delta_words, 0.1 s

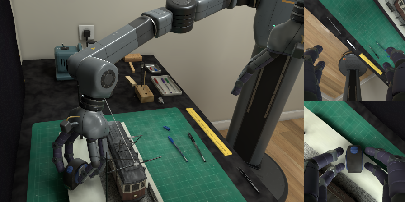R -154 540 497, -18 93 -33, -88 0 47, 51, tips 22 -35 176, 22 35 176, -22 36 176, -22 -35 176. L 322 285 531, 0 100 0, -90 0 44, 151, tips 22 88 176, 22 -88 176, -22 -88 176, -22 88 176. Camera 625, 5 52 85, 100 -9 0

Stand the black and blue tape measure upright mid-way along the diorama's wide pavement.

R left 2 up 12 near 2 tipnear 1 tipright 1 open 1t500499500i500501500m500500500r500500500 L right 0
